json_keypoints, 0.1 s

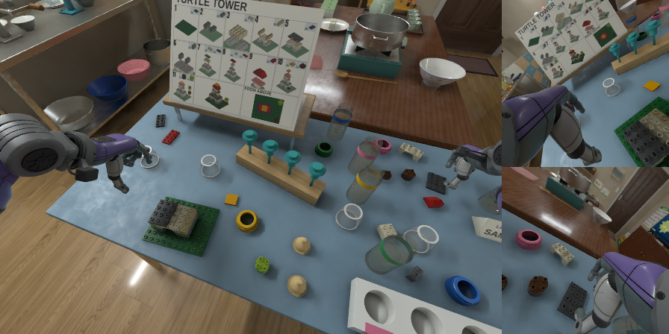R 527 -549 804, 0 0 -100, 86 -52 0, 37, tips 15 11 113, 15 83 114, 6 44 74, -10 40 66. L 472 269 888, 1 0 -100, -94 34 -1, 50, tips 15 -2 124, 15 -91 125, 6 -44 74, -10 -40 66. Base. Head 0 52. Camera 159 0 1313, 61 0 -79, 0 -100 0
{"right": {"points": [526.7, -549.5, 924.1, 502.5, -534.2, 804.1, 551.4, -563.6, 804.1], "thumb": [14.7, 11.2, 113.4], "index": [14.8, 82.8, 114.3], "middle": [6.4, 43.5, 74.4], "ring": [-10.0, 40.4, 65.8]}, "left": {"points": [471.5, 269.3, 1007.7, 439.0, 280.8, 887.5, 505.2, 257.2, 887.9], "thumb": [15.0, -2.1, 124.0], "index": [15.1, -91.0, 125.5], "middle": [6.2, -43.7, 74.0], "ring": [-10.0, -40.4, 65.7]}, "base": [0.0, 0.0, 0.000], "head": [0.001, 0.908]}

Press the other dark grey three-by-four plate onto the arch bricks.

{"right": {"points": [527.2, -547.8, 923.8, 502.9, -533.1, 803.8, 551.7, -562.5, 803.8], "thumb": [14.7, 11.1, 113.4], "middle": [6.4, 43.6, 73.7], "ring": [-10.0, 40.4, 65.9]}, "left": {"points": [471.5, 269.4, 1007.5, 439.1, 280.9, 887.4, 505.1, 257.3, 887.7], "thumb": [15.0, -1.9, 124.0], "index": [15.1, -91.8, 125.4], "middle": [6.2, -43.7, 74.1], "ring": [-10.0, -40.8, 65.6]}, "head": [-0.001, 0.906]}
